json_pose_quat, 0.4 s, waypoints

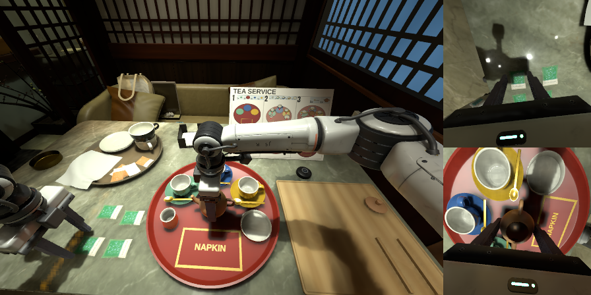R 424 19 45, 0 0 -100, -100 7 0, 87. L 324 392 34, 1 0 -100, 100 -7 1, 55. Base. Camera 154 -2 514, 75 -1 -66, -2 -100 0
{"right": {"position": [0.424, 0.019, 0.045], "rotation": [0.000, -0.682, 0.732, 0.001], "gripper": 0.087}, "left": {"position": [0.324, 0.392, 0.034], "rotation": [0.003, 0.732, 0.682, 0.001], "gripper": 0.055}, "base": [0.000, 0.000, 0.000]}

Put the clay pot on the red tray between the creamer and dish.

{"right": {"position": [0.424, 0.019, 0.033], "rotation": [0.000, -0.681, 0.732, 0.001], "gripper": 0.100}, "left": {"rotation": [0.002, 0.731, 0.682, 0.001]}}
